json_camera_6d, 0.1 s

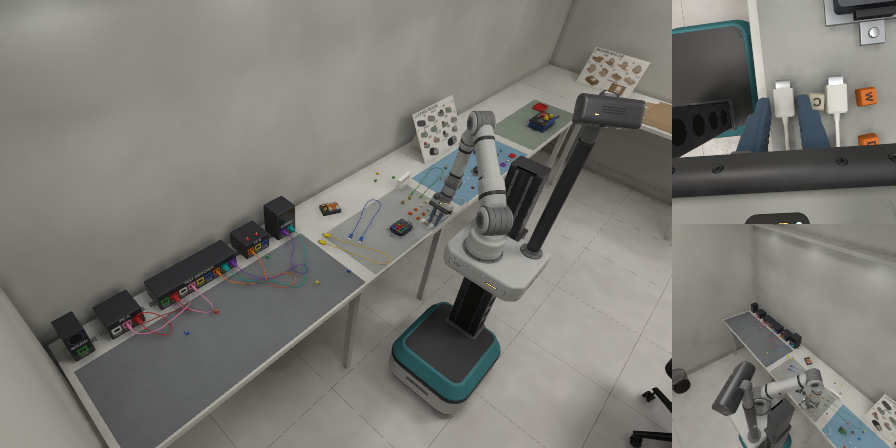R 482 -10 2151, -35 86 37, -70 -50 51, 24. Base. Camera 1419, 6 -75 -66
{"arm": {"position": [0.482, -0.010, 2.151], "rotation": [-0.625, 0.079, -0.777, -0.697, -0.504, 0.510], "gripper": 0.024}, "base": [0.000, 0.000, 0.000]}

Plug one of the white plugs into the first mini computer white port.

{"arm": {"position": [0.481, 0.001, 2.158], "rotation": [-0.625, 0.080, -0.776, -0.697, -0.506, 0.509], "gripper": 0.024}, "base": [0.000, 0.000, 0.000]}
